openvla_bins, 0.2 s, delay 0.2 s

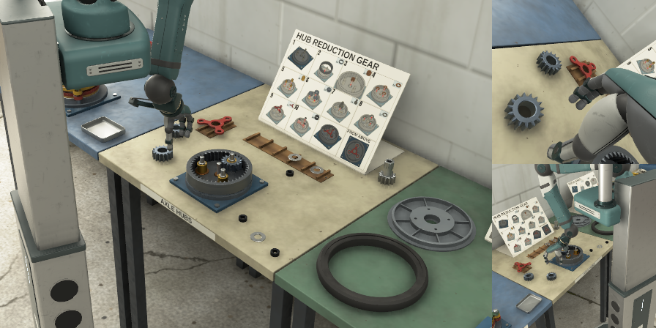R -189 -70 1974, -5 84 54, 42 -47 77, 66, tips 15 6 124, 24 87 125, 7 87 126. Base. Camera 1084, 3 -84 -54

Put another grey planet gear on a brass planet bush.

122 136 136 128 126 127 176 128 128 128 128 128 128 128 128 128 128 128 128
